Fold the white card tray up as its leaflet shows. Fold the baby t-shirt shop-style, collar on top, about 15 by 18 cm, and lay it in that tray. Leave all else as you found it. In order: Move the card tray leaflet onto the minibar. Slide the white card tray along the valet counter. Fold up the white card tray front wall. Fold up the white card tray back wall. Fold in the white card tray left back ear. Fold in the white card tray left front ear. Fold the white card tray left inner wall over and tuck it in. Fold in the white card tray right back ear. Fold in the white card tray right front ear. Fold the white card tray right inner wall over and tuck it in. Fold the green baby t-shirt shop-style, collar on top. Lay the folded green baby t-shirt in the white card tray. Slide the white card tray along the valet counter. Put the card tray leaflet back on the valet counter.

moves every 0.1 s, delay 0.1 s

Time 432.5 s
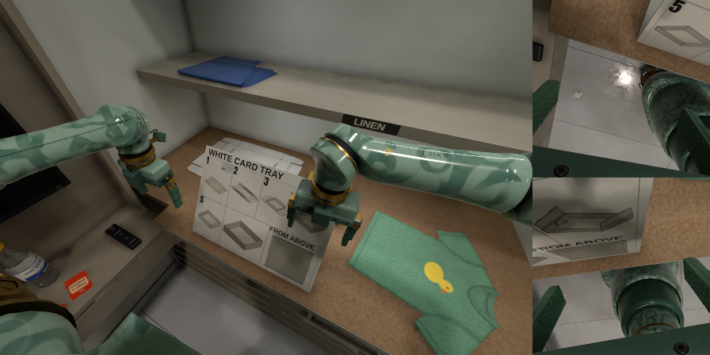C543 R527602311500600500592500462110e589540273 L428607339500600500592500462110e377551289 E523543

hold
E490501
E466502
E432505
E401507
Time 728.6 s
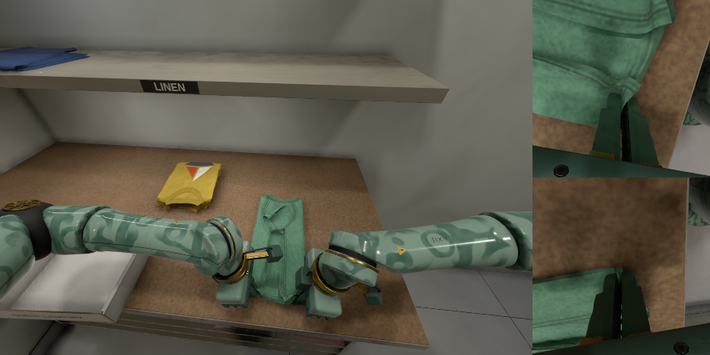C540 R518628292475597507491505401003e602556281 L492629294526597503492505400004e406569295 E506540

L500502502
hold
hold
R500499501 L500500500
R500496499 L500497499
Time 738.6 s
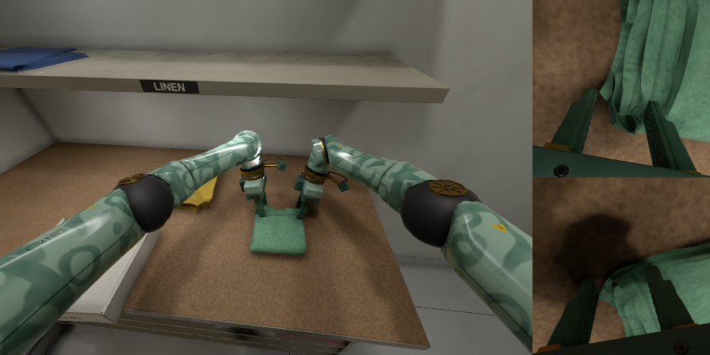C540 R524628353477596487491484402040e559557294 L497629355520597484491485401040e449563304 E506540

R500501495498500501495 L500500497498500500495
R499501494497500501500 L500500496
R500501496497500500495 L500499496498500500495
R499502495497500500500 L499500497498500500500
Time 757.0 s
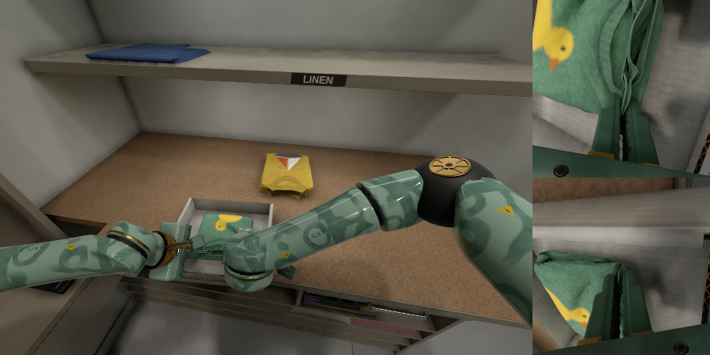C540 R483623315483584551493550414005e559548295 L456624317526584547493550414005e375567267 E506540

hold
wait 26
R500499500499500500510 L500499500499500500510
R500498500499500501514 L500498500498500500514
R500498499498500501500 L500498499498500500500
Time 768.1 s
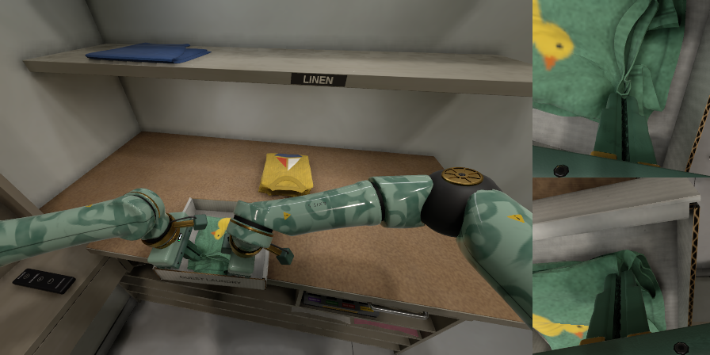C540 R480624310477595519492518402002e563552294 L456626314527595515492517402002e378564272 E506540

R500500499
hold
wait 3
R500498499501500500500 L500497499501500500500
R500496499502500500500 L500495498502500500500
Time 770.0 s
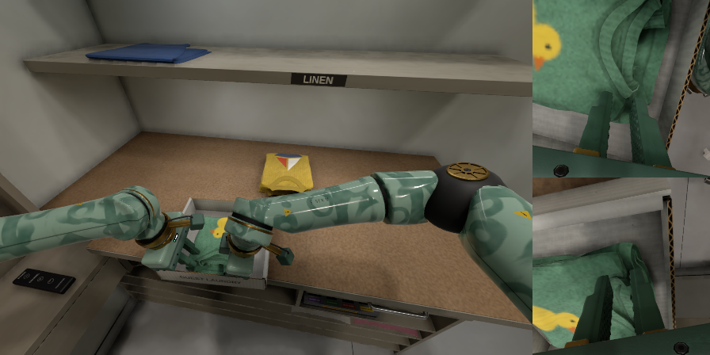C540 R480621307476596514492512401018e564551294 L455622310526596510492512401018e377562272 E506540

R499501495491500501500 L500501494491500501500
R499500496492500501500 L500500495492500500500
R500500498495500501500 L500500496495500500500
R500500498497500500500 L500499498497500500500
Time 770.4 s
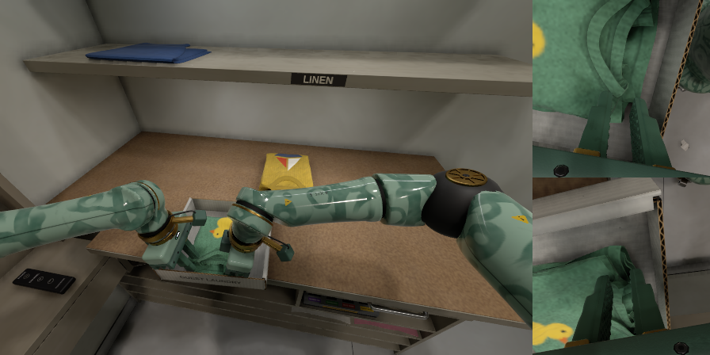C540 R480622306475597503492501400018e564553294 L455623308525597499492502400018e379562274 E506540

hold
hold
hold
R500496500 L500497500
R500492501500500500504 L500493500500500501504
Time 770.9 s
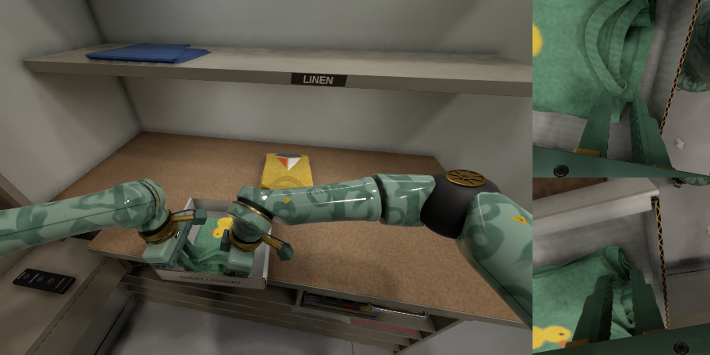C540 R480622306475597502492500400018e564553294 L455623308526597498492500400018e379561275 E506540

R502487503 L499487502
R503484504 L499483503500500500505
R506483505500500500503 L497480505
R508483506500500500505 L495480506
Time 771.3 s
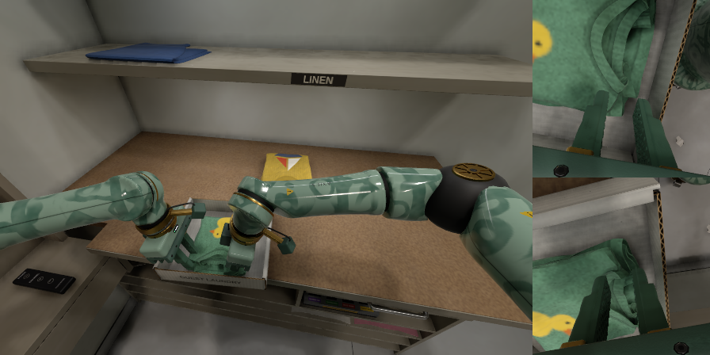C540 R481616307475597502492500400025e566549294 L455617309525597498492500400024e378558275 E506540

R510483508 L494480508
R511483508 L494480508500501500505
R511484507 L494481507
R510485507500500500503 L494482506500500500500
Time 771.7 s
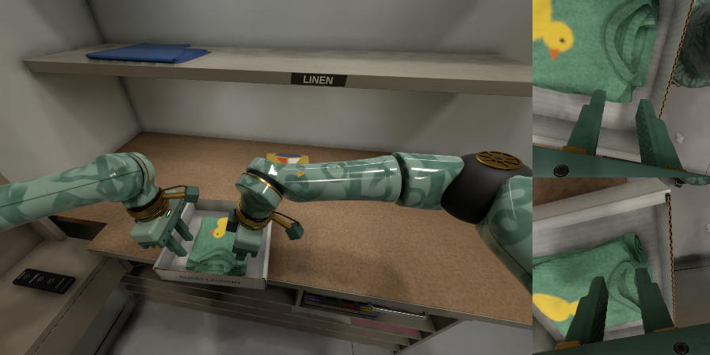C540 R485609311475597502492500400027e570544294 L452609313525597498491500400029e378554275 E506540

R507489505 L496487505
R505493503 L497491504
hold
R501499500
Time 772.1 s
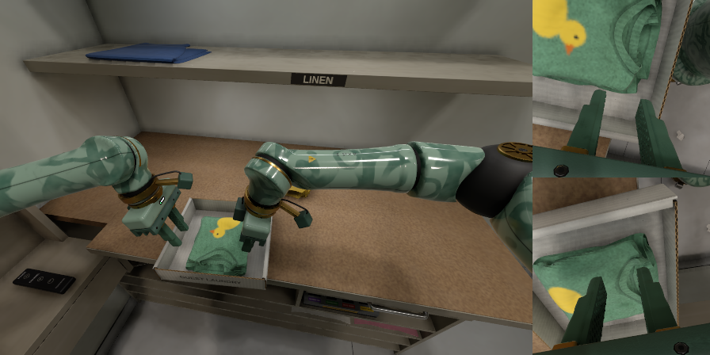C540 R488605313475597502492500400030e572542294 L451604315525597498492500400029e377553276 E506540

hold
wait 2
R501499500500499500500 L500498499500499500500
R502499500501497500500 L499495498500498500504
R504499500501493499500 L498492498500496501500
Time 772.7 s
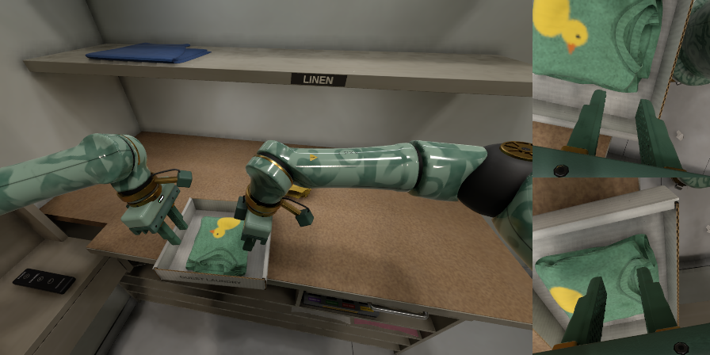C540 R488605313475597502494500400030e572542294 L450603315525597498493500400034e377552275 E506540

R505500500501489498503 L498489497499494501504
R506499500501487498500 L498486496499492501500
R507499501502486498500 L497483496499491501503
R508499501502485498500 L496483496499490501500
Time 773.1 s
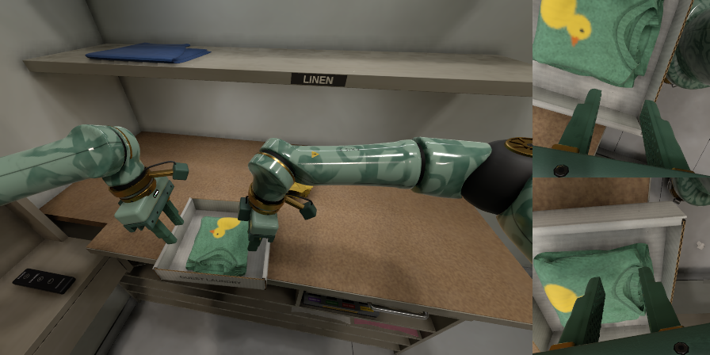C540 R491605313478598500512502401033e573540294 L449597314524597500504499400041e376549275 E506540

R508499501502485498500 L496483496499490501504
R508499501502485498500 L496483496499491502500
R508499501502485498500 L497483496499491502504
R508499501501485498500 L497484496499491501500
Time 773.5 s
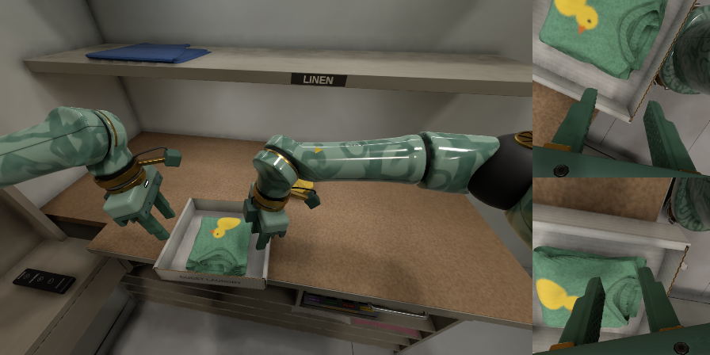C540 R494605314481598498534505406033e574538294 L448590312521598502519498402049e375545274 E506540

R507499501501484498503 L497484496499490501503
R506499501502485498500 L498486495499490501500
R505500502502485498500 L500488495499491502503
R504500503502485497500 L501490495498491502500
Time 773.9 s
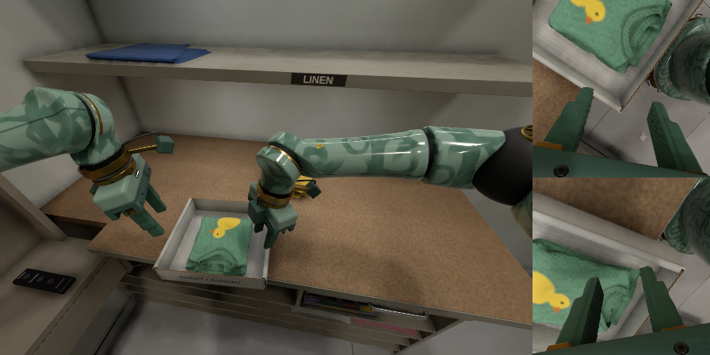C540 R497605315485599496555505417036e573536294 L447584310519598503533497406055e375542273 E506540

R503500503502485497500 L503492495498490501500
R502501503502485498500 L503493495499490501500
R501501503502485498500 L503494494499490501505
R502501504502485498500 L503494494499490501500
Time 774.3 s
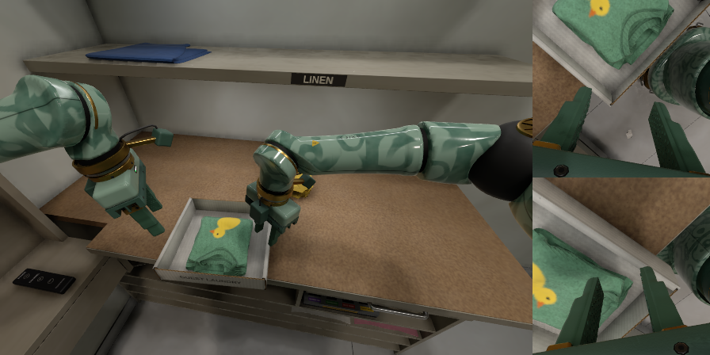C540 R498605316489599496573505432036e571534294 L448581308517599504547495412060e375539274 E506540

R502501505501485498503 L503493495499490502503
R502500505501485498500 L503493495499490502500
R502500504502485498500 L503493494499491501503
R502501503502485498500 L503493494499491501500
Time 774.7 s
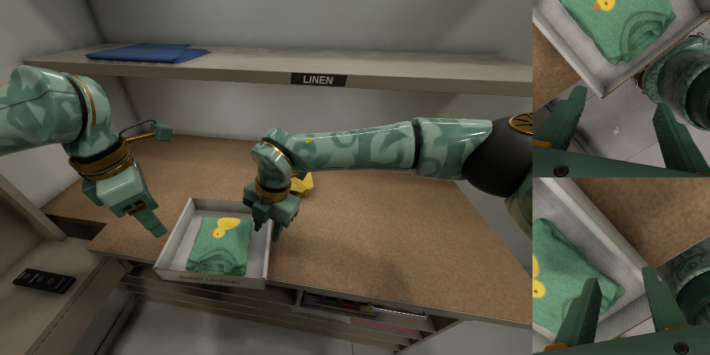C540 R499606318493600496587504450039e568533294 L449578306514599504559495420066e376536275 E506540

R502501504502485498500 L503493494499490501503
R502501505502484498500 L504494494499490502500
R502501504502485498500 L504493494499490502500
R501504504502486498500 L503492495499489501500
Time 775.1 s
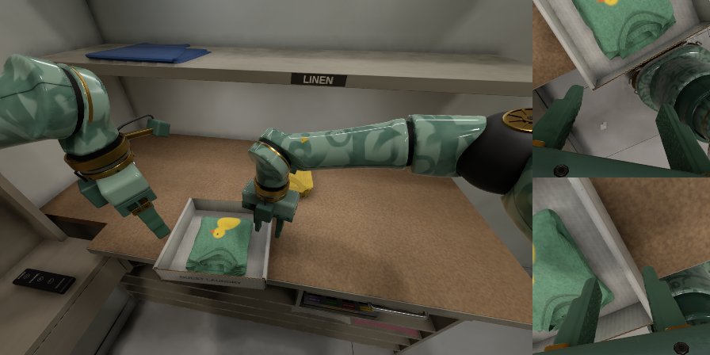C540 R500606320496600498596503471039e566532294 L451576304511599505571496429069e378533277 E506540

R501507505502487498500 L503493495499488501500
R500511505502488498500 L503493495499488502500
R500512504501491498500 L503493496499490502500
R500510503501494499500 L502495497499492501500
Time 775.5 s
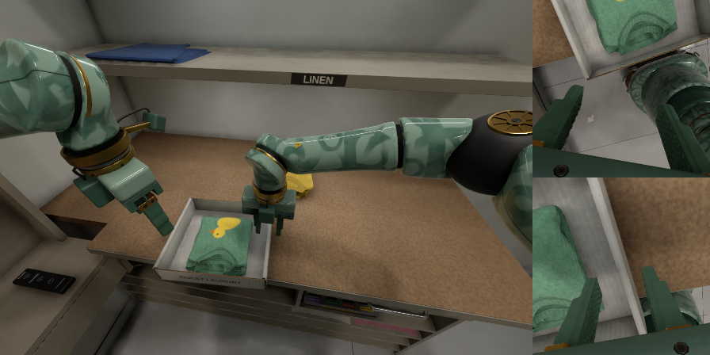C540 R500611323500600500599500489039e563533294 L452573302508600505582496442069e380529278 E506540

R499506502501497500500 L501497498499495500500
R499503500500499500500 L500498498
L500499499
L500500499500500500500
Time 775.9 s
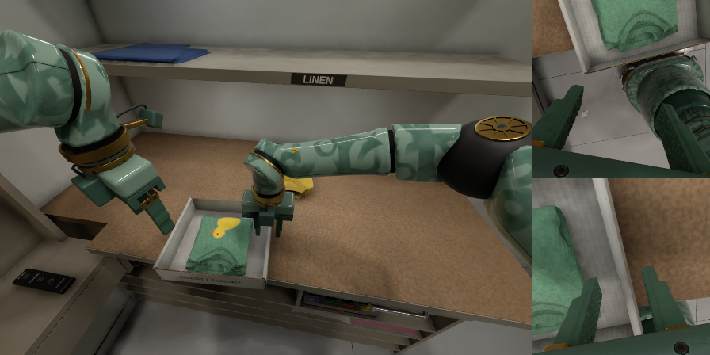C540 R499613323500600500600500491039e563534295 L452572302507600504584496446069e380528278 E506540

R500499500
hold
R500501500 L500499500
R500505499500500500495
R501509499
R501512500500499500496
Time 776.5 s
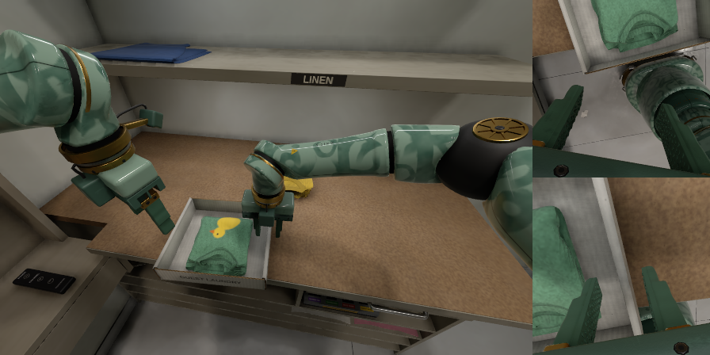C540 R499614323500600500600500491034e562536295 L452572302507600504584496446069e380528278 E506540

R501514500
R500514500500500500496
R500513500
R501513500
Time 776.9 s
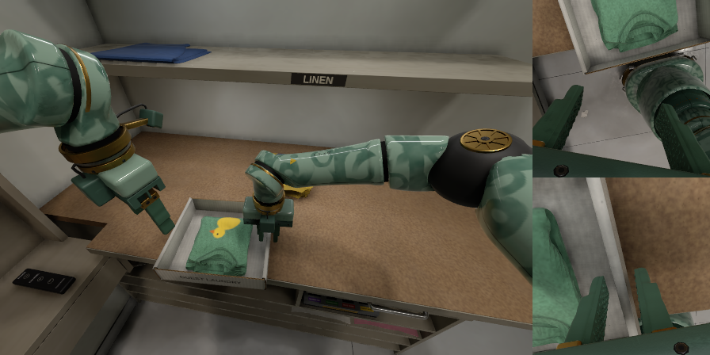C540 R500620323500600500600500492026e562540295 L452572302507600504584496446069e380528278 E506540

R501510500
R501506500
R500503499
R500501499501500500497
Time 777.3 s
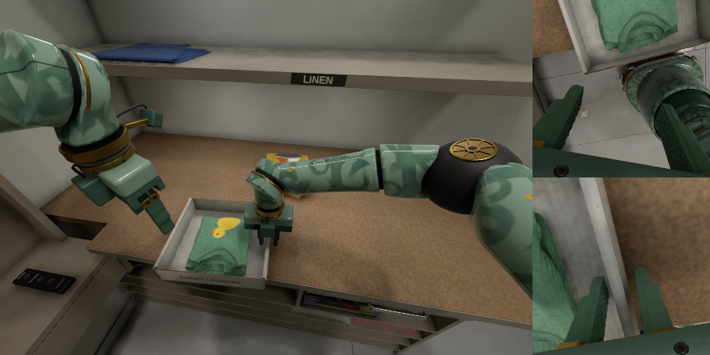C540 R500624324500600499600500492026e561542295 L452572302507600504584496446069e380528278 E506540

hold
R500499500500500500495
hold
R500499499500500500495
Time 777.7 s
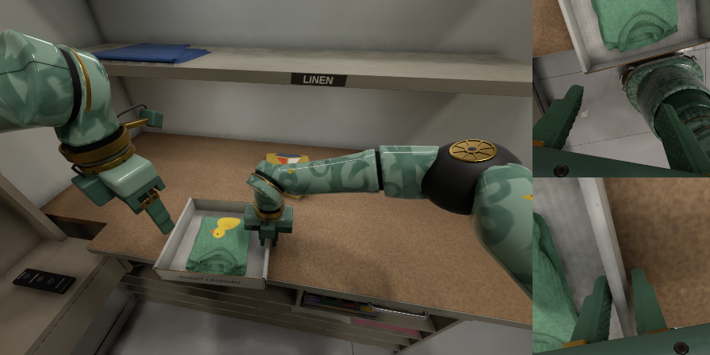C540 R500624324500600500600500492020e561542295 L452572302507600504584496446069e380528278 E506540

hold
hold
R500500500500500500495
hold
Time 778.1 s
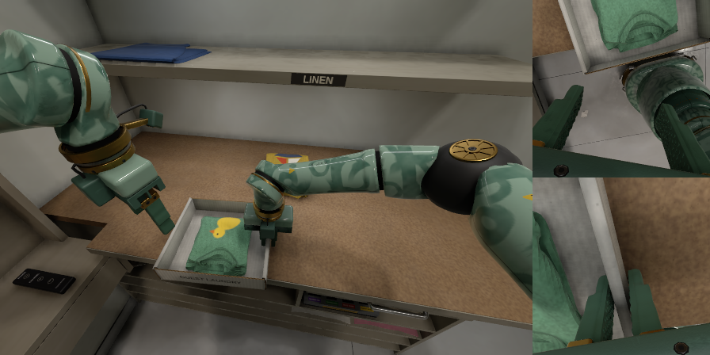C540 R500624323500600500600500492010e561542295 L452572302507600504584496446069e380528278 E506540

R500499500500500500497
hold
hold
hold
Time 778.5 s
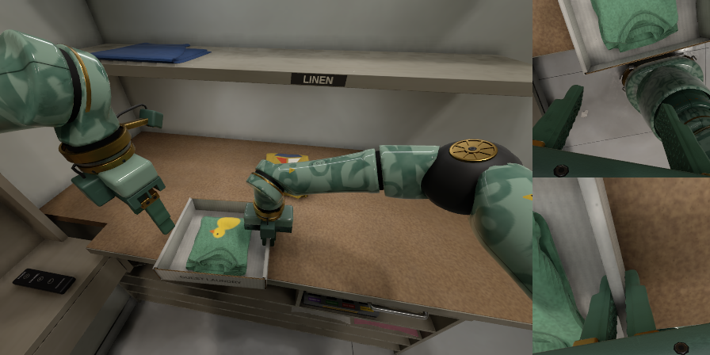C540 R500624324499600500600501492009e561542295 L452572302507600504584496446069e380528278 E506540

R500500499500500500497
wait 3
R503499499
R507498500
R514498500
R520499500500501500500
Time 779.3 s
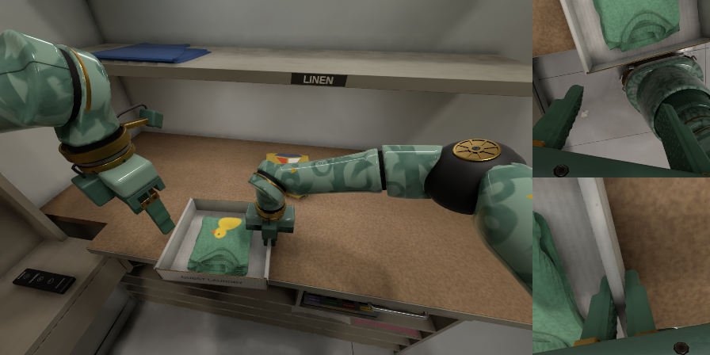C540 R502624324500600500600500492009e564541295 L452572302507600504584496446069e380528278 E506540

R526499500
R529499500
R531499500
R531499499
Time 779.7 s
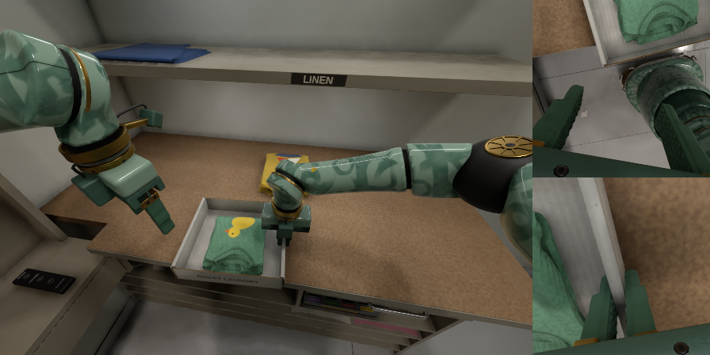C540 R513624324500600500600500491009e575539293 L452572302508600504584496446069e380528278 E506540

R531499499500501500500
R531499500
R531499500
R531499500500501500500
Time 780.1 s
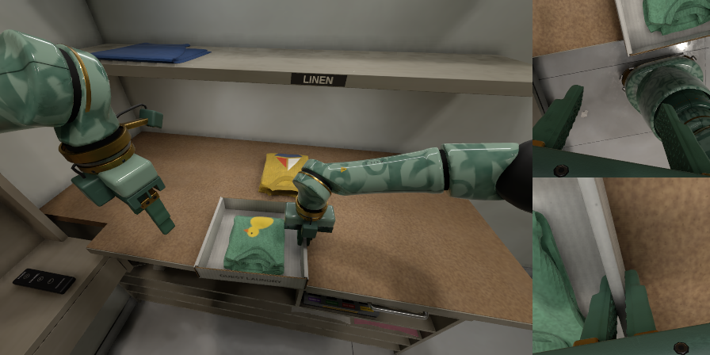C540 R527624324500600500600500490009e586538290 L452572302508600504584496446069e380528278 E506540

R530499500
R530499500
R530500499
R531500500500501500500
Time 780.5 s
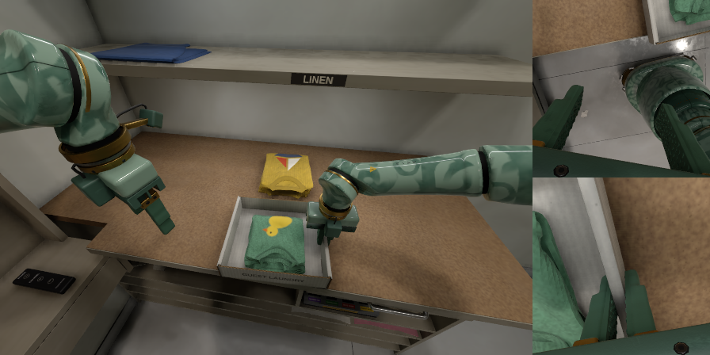C540 R540624324500600500599500489009e595537286 L452572302508600504584496446069e380528278 E506540

R532499500
R531499500
R530499500500501500500
R530499500
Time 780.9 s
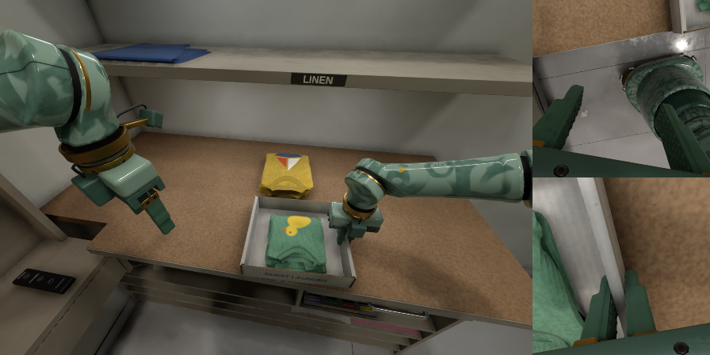C540 R553624324500600500599500489009e604536281 L452572302508600504584496446069e380528278 E506540

R531499499
R531500498
R530500497500501500500
R530499496
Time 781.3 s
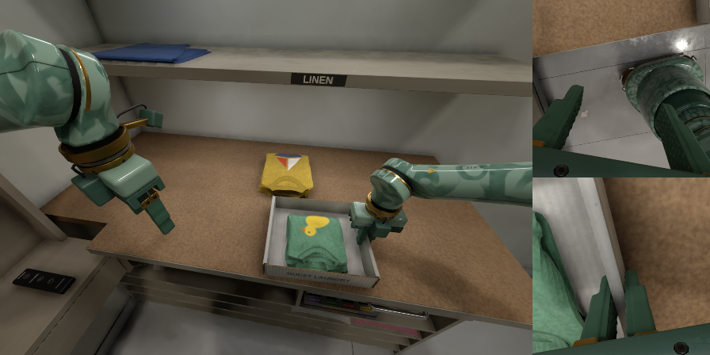C540 R566624324500600500599500488009e611536275 L452572302508600504584496446069e380528278 E506540

R530499495
R530499495500501500500
R530499494
R530499494
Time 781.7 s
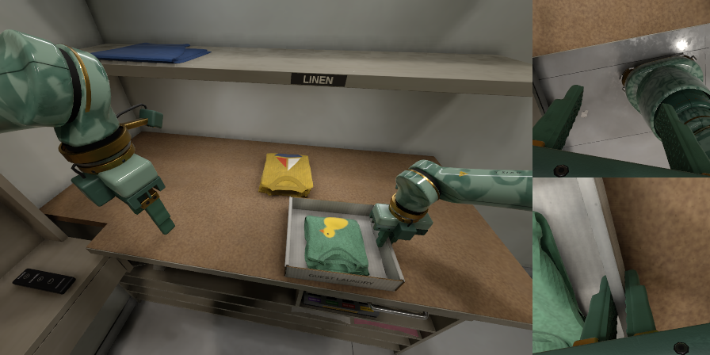C540 R579624323500600500599500487009e618536268 L452572302508600504584496446069e380528278 E506540

R530499494
R530499494500501500500
R530500494
R529500494500501500500
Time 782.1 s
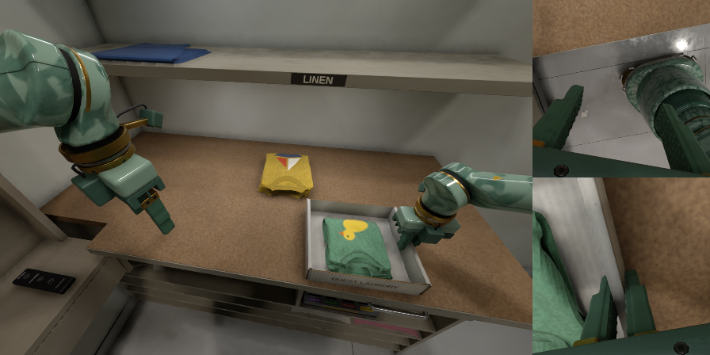C540 R593624320500600500599500486009e623536261 L452572302507600504584496446069e380528278 E506540

R527500495
R523499496
R516500497
R509500498
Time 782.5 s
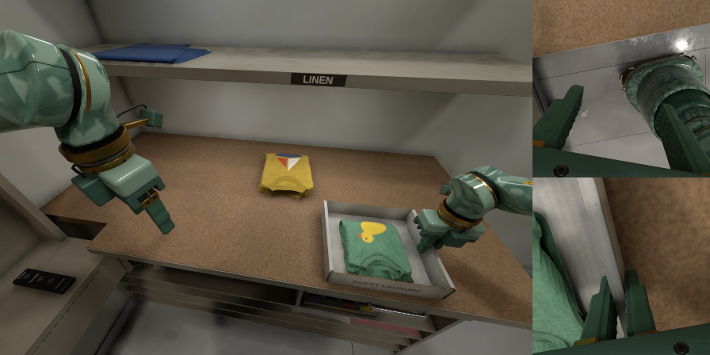C540 R603624318500600500599500485009e626536257 L452572302507600504584496446069e380528278 E506540

R504500499
R501500499
hold
hold
R500500500500500500511
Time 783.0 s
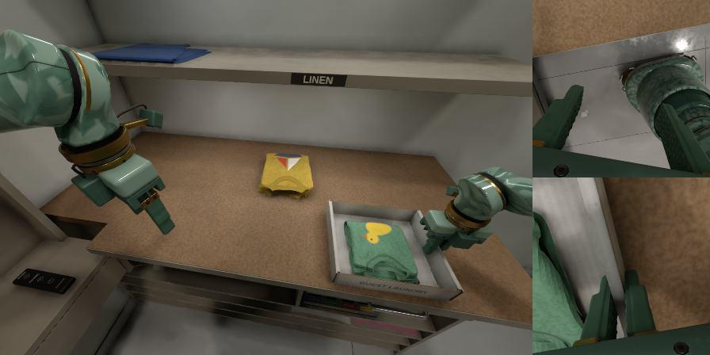C540 R605624318500600500599500485009e627537256 L452572302507600504584496446069e380528278 E506540

hold
hold
R499499499
R499499499500500500510
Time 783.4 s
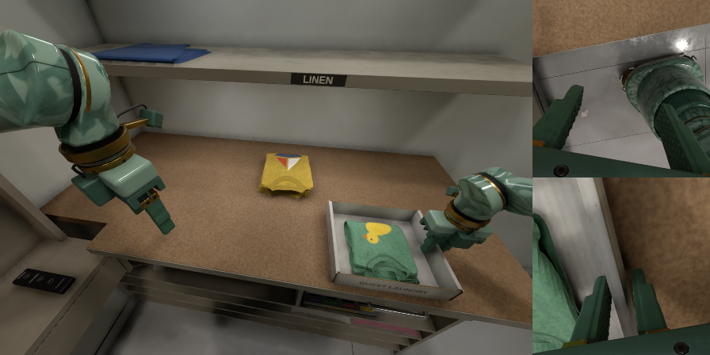C540 R605624318500600500599500485020e627537256 L452572302507600504584496446069e380528278 E506540

hold
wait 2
R500498500
R500494500
R500487499500501500503
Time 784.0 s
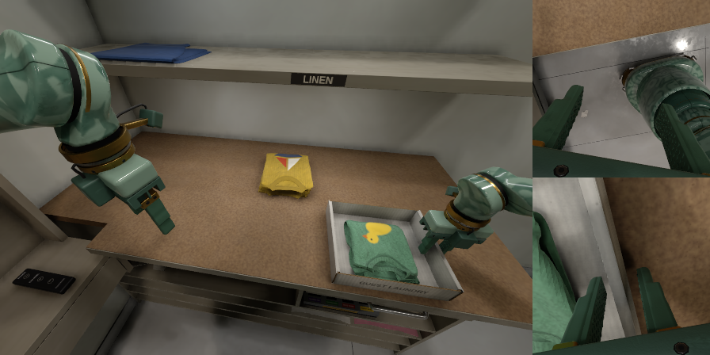C540 R605624318500600500599500485030e627536256 L452572302507600504584496446069e380528278 E506540

R500480499
R498475499500502500503
R495472498500503500500
R490473495500504500505
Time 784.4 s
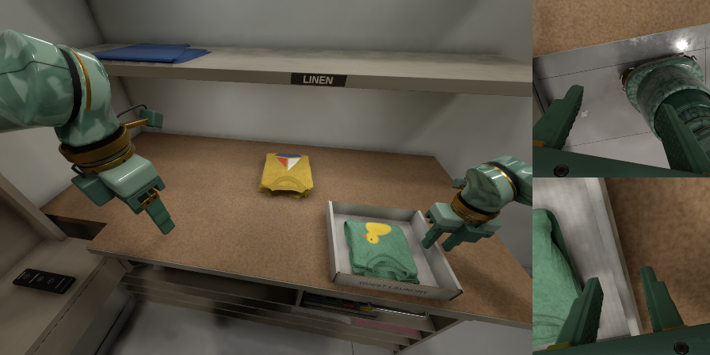C540 R604615318500600500599500483036e628532253 L452572302507600504584496446069e380528278 E506540

R482477490500505500500
R477481487500506500506
R474484486500507500500
R473484485499507500506
